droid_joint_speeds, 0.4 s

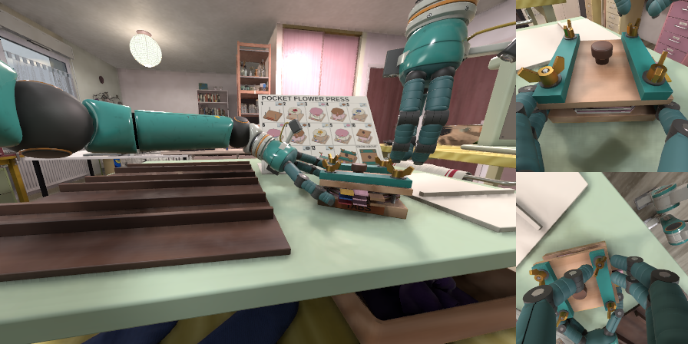R joints 119 77 -75 119 106 -88 -82, 446 -179 899, -2 5 -100, -87 49 4, 20, tips 0 -19 145, 12 18 146, -12 18 147. L joints 93 37 -59 70 -49 62 -171, 527 -104 823, -31 -85 -43, -93 37 -6, 118, tips 0 69 146, 12 -67 146, -12 -65 148. Torso joints 352. Base. Camera 184 9 925, 97 9 -23, 9 -100 0

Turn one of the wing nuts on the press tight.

[-0.03, -0.11, 0.07, 0.00, -0.06, -0.10, -1.87, 0.84, 0.000, 0.000, 0.000, 0.000, 0.000, 0.000, 0.000, 0.000, 0.000, 0.00, 0.00, 0.00, 0.00, 0.00, 0.00, 0.00, 0.19, 0.000, -0.014, -0.002, 0.000, 0.008, 0.002, 0.000, 0.007, 0.002, 0.000, 0.000, 0.000, 0.000]
